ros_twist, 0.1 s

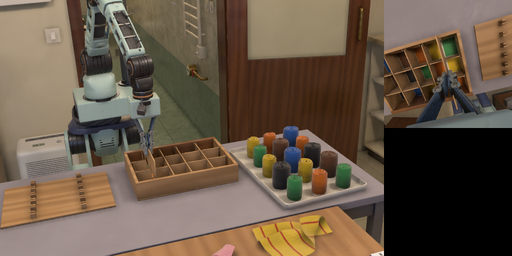R 527 80 120, 0 -1 -100, -2 -100 1, 2. Base. Camera 1978 -191 801, -88 26 -39, 30 95 -5

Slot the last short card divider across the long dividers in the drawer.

twist: {linear: {x: -0.004, y: -0.004, z: -0.043}, angular: {x: 0.00, y: 0.00, z: 0.00}}
gripper: {position: 0.000}
cmd_vel: {linear: {x: 0.000, y: 0.000}, angular: {z: 0.00}}
